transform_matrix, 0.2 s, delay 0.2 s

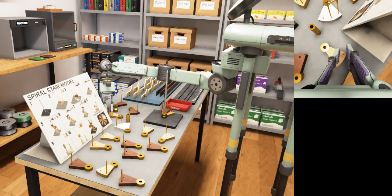R 777 231 50, -35 35 -87, 70 71 0, 18. Base. Camera -26 1309 604, 44 -83 -34, -88 -48 4
matrix: -0.619 0.702 -0.351 0.777 0.609 0.712 0.350 0.231 0.496 0.003 -0.868 0.050; gripper: 0.018
base: 0.000 0.000 0.000

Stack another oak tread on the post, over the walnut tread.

matrix: -0.617 0.702 -0.356 0.776 0.606 0.712 0.356 0.232 0.503 0.004 -0.864 0.048; gripper: 0.000
